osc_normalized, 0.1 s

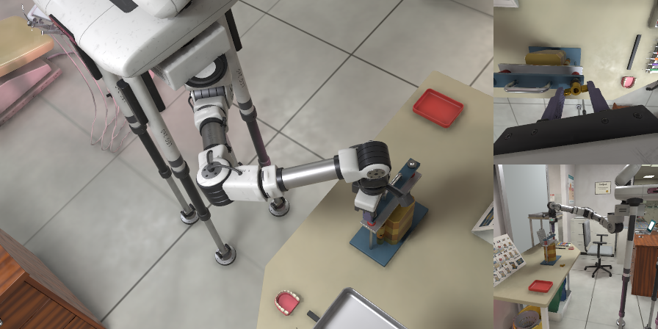R 787 51 1062, 0 -1 -100, 37 -93 0, 43. Base. Camera 1197 -423 2298, -50 23 -84, 65 74 -18

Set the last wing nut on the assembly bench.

[-0.002, 0.001, 0.003, -0.011, 0.001, 0.013, 0.46, 0.000, 0.000, 0.000]
